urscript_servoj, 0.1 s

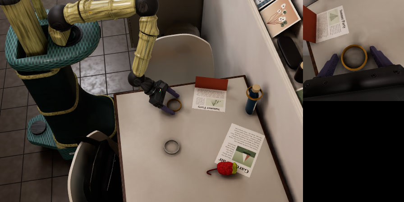R joints 13 71 -34 121 154 65 -144, 498 -311 17, 69 -27 -67, -38 -93 -1, 86. Torso joints 687. Camera 353 -1183 1355, 3 56 -83, 99 -13 -6
servoj([0.2204, 1.2446, -0.5983, 2.1140, 2.6906, 1.1335, -2.5217])
rq_move(56)
set_torso([0.687])

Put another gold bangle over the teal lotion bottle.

servoj([0.2190, 1.2451, -0.5978, 2.1133, 2.6919, 1.1325, -2.5210])
rq_move(111)
